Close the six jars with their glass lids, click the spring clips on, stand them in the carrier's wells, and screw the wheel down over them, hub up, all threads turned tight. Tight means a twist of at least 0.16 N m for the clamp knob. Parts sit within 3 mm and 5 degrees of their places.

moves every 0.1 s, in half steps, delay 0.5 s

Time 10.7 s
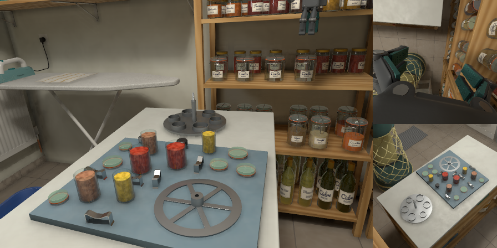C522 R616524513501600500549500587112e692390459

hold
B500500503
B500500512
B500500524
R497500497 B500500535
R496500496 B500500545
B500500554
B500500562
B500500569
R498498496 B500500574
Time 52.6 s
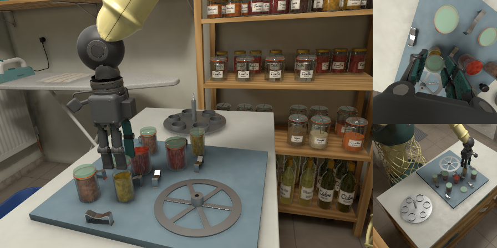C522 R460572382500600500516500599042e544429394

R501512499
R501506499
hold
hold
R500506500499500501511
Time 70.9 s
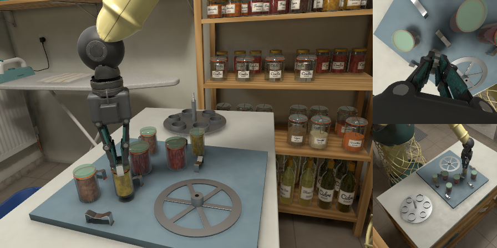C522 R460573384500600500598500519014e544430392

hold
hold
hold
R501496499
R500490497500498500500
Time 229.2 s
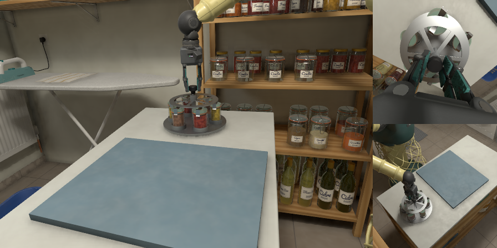C522 R505565506500600500402500518033e608450529

R504500498501608499500e470452455
R503500497501608499500
R504500498499606499500
R503500497499608499500e463454443
R503500497499608499500
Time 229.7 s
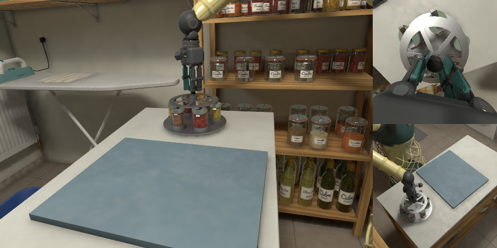C522 R505565506500600499455500590033e604441523

R503500497499608499500e460460437
R503500497500608500500
R503500497500608500500e459466432
R503500497500608500500
R503500497500608500500
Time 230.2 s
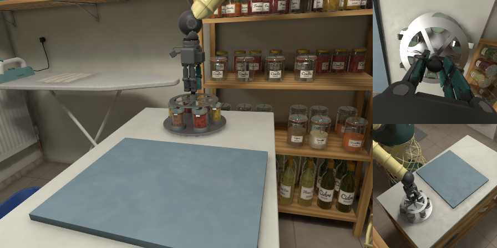C522 R505565507500600500562500578033e593425505

R503502497500608500500e455478428
R501502496500608500500
R503502497500608500500
R501502496500608500500e453492426
R501502496501608499500
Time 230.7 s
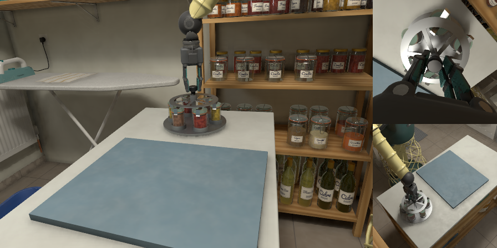C522 R505566507500600500599500487033e581416486

R503502497499606499500e453502426
R501502496499600499500e458506436
R503502497499588499500
R501502499499558499500e466510448
R501502499499522499500
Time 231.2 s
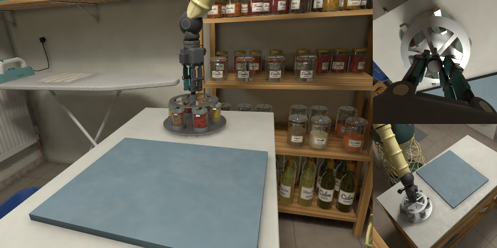C522 R505566507499600500540500408033e569413467

hold
hold
R501502499499500499511
hold
R500500497
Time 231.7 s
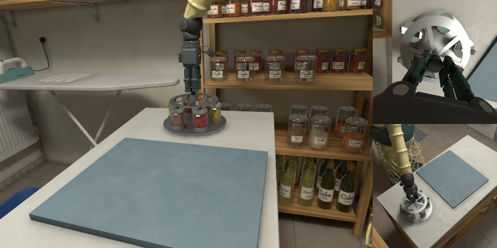C522 R505566507499600500468500405033e561415454

R500498497500498500500
R500498497500488500500
R501498499500458500500
R501500501500428500500
R501500501500408500500e539492564
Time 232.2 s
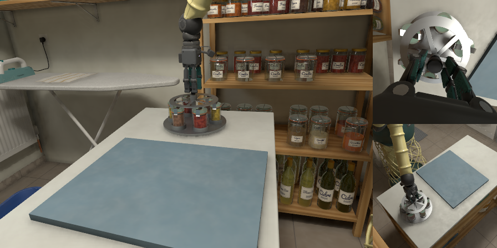C522 R506566507500600500466500406045e560415453

R500500500500398500500
R499498499500392500500e544500571
R500500497501392499500e545504572
R500498500501394501500
R500500500500394500500
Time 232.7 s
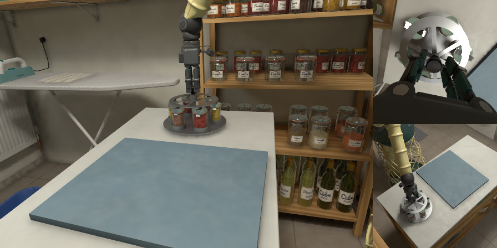C522 R506566506500600500496500400045e564414458

R500498500500392500500e544516571
R501500499500392500500
R501500499500394500500e545526572
R501498499500394500500
R500500500500394500500e544536571
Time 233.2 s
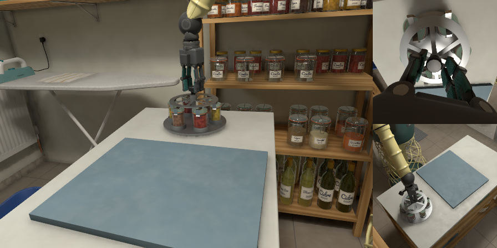C522 R505566506500600500588500452045e578415481

R500500497501394499500e542542570
R499500499501394499500
R500500500500394500500
R501500499500392500500e537548560
R503500497500392500500
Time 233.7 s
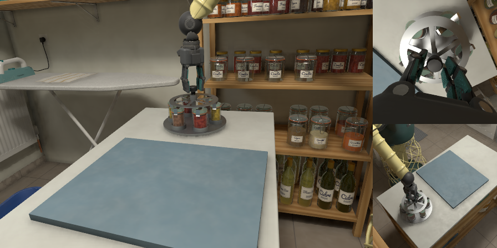C522 R506566506500600500586500551045e590423501

R501500499500394500500e531550549
R499500499500394500500
R499500499500392500500e525548541
R501498499500392500500
R501500499500394500500e522544533
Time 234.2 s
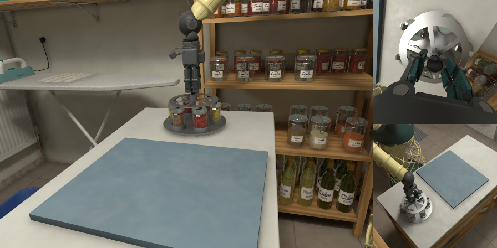C522 R505566506500600500500500600045e601435518

R500500497500394500500
R500500497500394500500e517540526
R500498497501396501500
R501498499501398501500e514534520
R500498500500398500500
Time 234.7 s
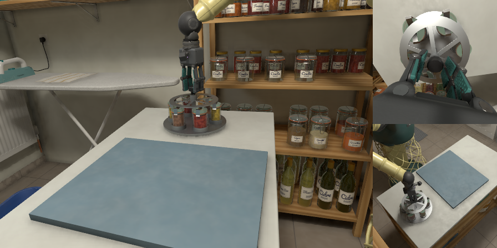C522 R505566506500600500415500552045e607448528

R500500500500398500500e508532515
R499500499500398500500
R501500499500406500500e506526511
R500498497500418500500
R501498499500450500500
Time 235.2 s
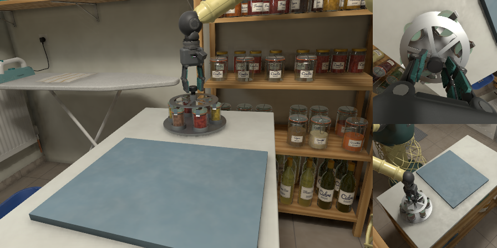C522 R505566506500600500410500457045e611458534

R500498497500482500500
R500498497
R500498497500500500483
hold
hold
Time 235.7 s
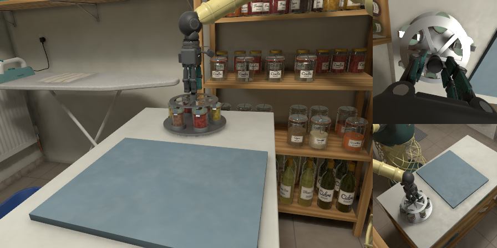C522 R505566506500600500473500404045e613463537

hold
hold
R501500499500502500491
hold
hold
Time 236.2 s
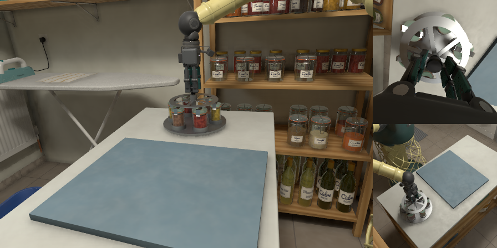C522 R505566506500600500477500403034e613463536

R500500497500534500500e499498499
R500500497500570500500
R500500497500588500500e492480491
R501500499500598500500
R501500499500602500500e491474486
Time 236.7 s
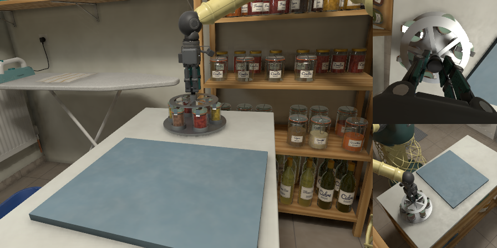C522 R505566506500600500476500403033e613463536

R501500499500602500500
R501500499500602500500e491470484
R501500499500604500500
R501500499500606500500e486466480
R503500500500606500500
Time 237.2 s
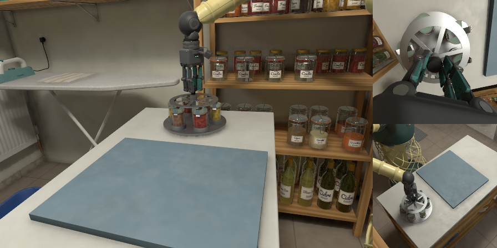C522 R505566506500600500412500452033e611457534

R503500500500606500500e484462473
R503500500500608500500
R504500498500608500500e477456463
R504500498501608499500
R504500498500608497500e469452456
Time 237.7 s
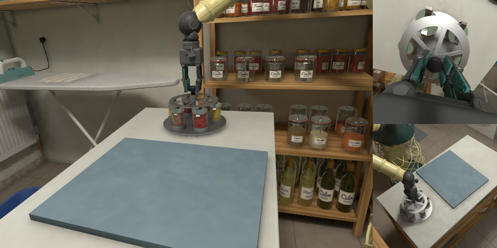C522 R505566506500600500412500547033e607448528

R504500498499608499500
R504500498499608499500e466454448
R504500498499608499500
R505500497499608499500e463458440
R504500496499608499500
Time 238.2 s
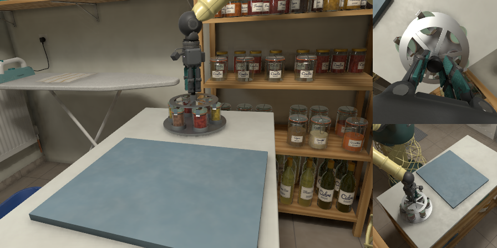C522 R505566506499600500495500600033e601436518

R504500496499608499500e457464435
R504500496499608499500
R504500496499608499500e456472432
R504500496500608500500
R503502497500608500500e453480429
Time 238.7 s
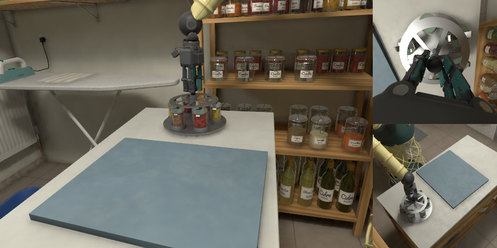C522 R505566507499600500583501556033e591423502

R501502496500608500500
R501502496500608500500
R501502496499606499500e453492426
R501502496499606499500e455498430
R501502496499608499500
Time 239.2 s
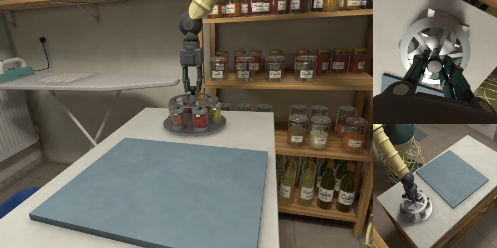C522 R505566507499600500591500458033e579416483

R501502496499600499500e457506435
R501502496499590499500
R503500497499562499500e466508448
R503500497501528499500
R501500496501508499500
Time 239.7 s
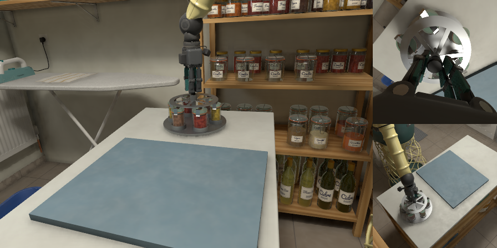C522 R505566507499600500511500401033e567414463

hold
R503500497500502500517
hold
hold
hold
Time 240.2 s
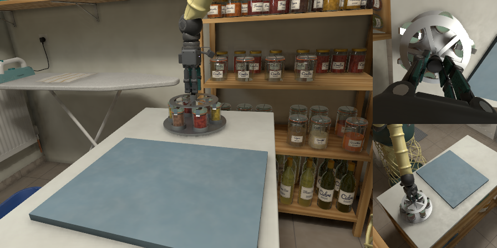C522 R505567507500600500468500405033e560415454

hold
hold
hold
R500496500
R500492500
R500482497
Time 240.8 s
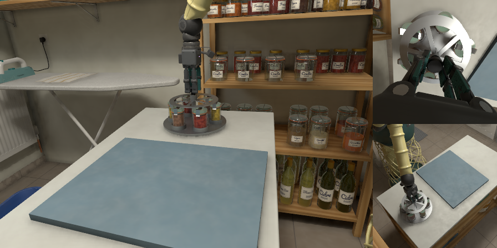C522 R506567506500600500467500406043e560415454

R500470497
R507454495500496500500
R514442491499494499500
R525430484500490500500e548454479
R536426478500486500500e560448478
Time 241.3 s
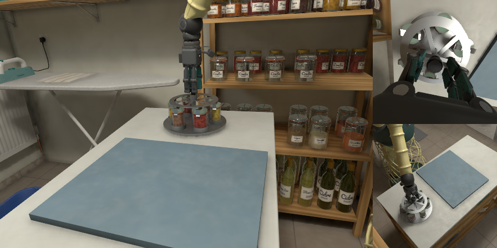C522 R506565506500600500467500406050e561414453

R544428472500480500500e565446475
R551438467500478497500e567450476
R549450469500478497500e563458481
R544460472499480499500
R533472478500484500500
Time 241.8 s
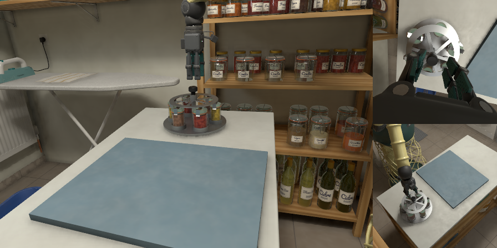C522 R511549503499600500474500403050e572403447

R525482484500490500500
R514490491500494497500
R507494495
R501498499500498500500
hold
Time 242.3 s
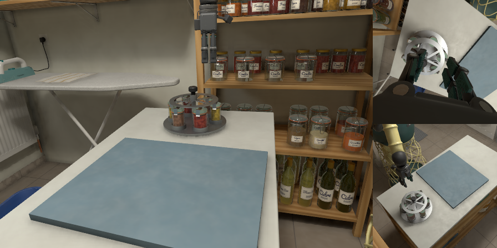C522 R523536496499600500493500400050e588392442

hold
hold
hold
hold
R500500500
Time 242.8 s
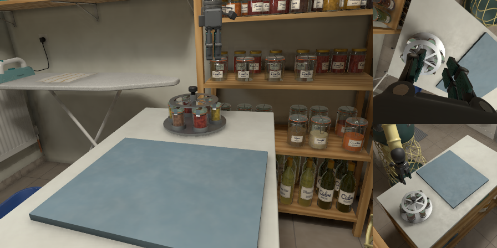C522 R525534495500600500496500400050e591391441

hold
hold
hold
hold
hold
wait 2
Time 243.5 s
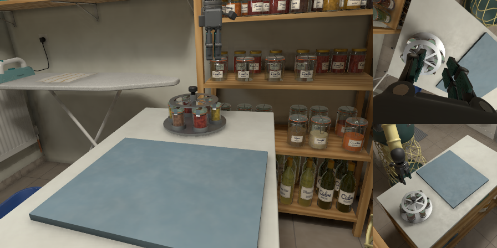C522 R525534495500600500496500400050e591391441

hold
hold
hold
hold
hold
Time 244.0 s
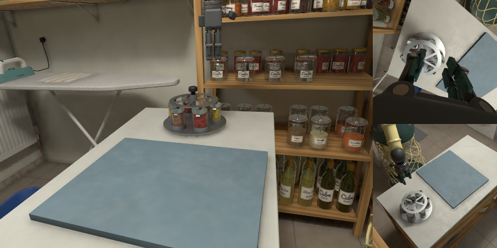C522 R525534495500600500496500400050e591391441

hold
hold
hold
hold
hold
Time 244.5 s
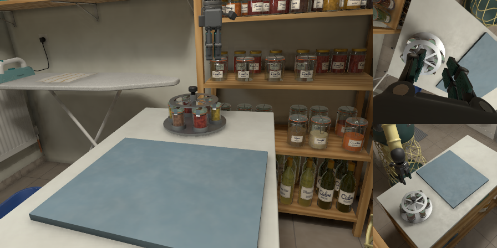C522 R525534495500600500496500400050e591391441

done
